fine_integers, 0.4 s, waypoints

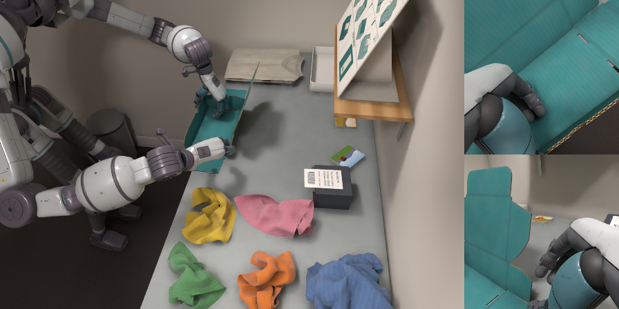R 735 -154 891, -5 65 -76, 92 32 21, 35, tips 22 30 153, 30 86 155, 6 86 154. L 625 127 839, -42 5 -91, -90 12 42, 63, tips 22 -17 153, 30 -99 154, 6 -101 155. Base. Camera 1023 -957 1728, -19 68 -71, 98 21 -7
73492,-15374,89084,-14289,-21792,-7542,3492,2161,3047,15309,2963,8585,15463,581,8574,15433,62493,12697,83858,18573,-21185,-4631,6275,2178,-1661,15337,2985,-9885,15425,617,-10067,15486,0,0,0

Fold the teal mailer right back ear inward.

78762,-14798,86652,-16593,-18419,-8683,3472,2174,2970,15294,2962,8601,15494,575,8564,15447,62478,12709,82660,18461,-21023,-4949,7748,2205,-1682,15335,3090,-12662,15219,610,-10159,15481,-15,5,2
